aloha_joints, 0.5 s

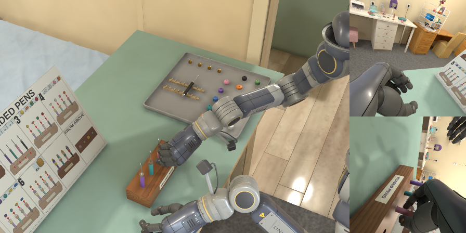R joints 54 33 -90 105 14 -44 -46, 542 -77 73, 79 -21 -58, 23 97 -4, 5, tips 15 32 125, 16 60 126, 7 45 62, -10 43 56, -22 41 51. L joints 56 11 -71 121 -22 -70 100, 526 191 160, 73 -37 -57, -45 -89 0, 25, tips 15 -27 124, 21 -66 125, 4 -67 125, -12 -67 122, -27 -69 109. Torso joints 627. Base. Camera 393 808 1111, 9 -71 -70, -99 -12 0
[0.974, 0.195, -1.235, 2.104, -0.389, -1.226, 1.742, 0.26, 0.015, -0.027, 0.124, 0.021, -0.066, 0.125, 0.004, -0.067, 0.125, -0.012, -0.067, 0.122, -0.027, -0.069, 0.109, 0.947, 0.579, -1.572, 1.835, 0.246, -0.772, -0.808, 0.05, 0.015, 0.032, 0.125, 0.016, 0.060, 0.126, 0.007, 0.045, 0.062, -0.010, 0.043, 0.056, -0.022, 0.041, 0.051, 0.627, 0.000, 0.000, 0.000]

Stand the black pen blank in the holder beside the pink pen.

[0.974, 0.194, -1.235, 2.104, -0.389, -1.226, 1.742, 0.26, 0.015, -0.027, 0.124, 0.021, -0.067, 0.125, 0.004, -0.067, 0.125, -0.012, -0.067, 0.122, -0.027, -0.069, 0.109, 0.946, 0.579, -1.571, 1.838, 0.244, -0.776, -0.807, 0.10, 0.015, 0.029, 0.125, 0.015, 0.064, 0.126, 0.007, 0.043, 0.072, -0.010, 0.041, 0.063, -0.021, 0.040, 0.057, 0.627, 0.000, 0.000, 0.000]
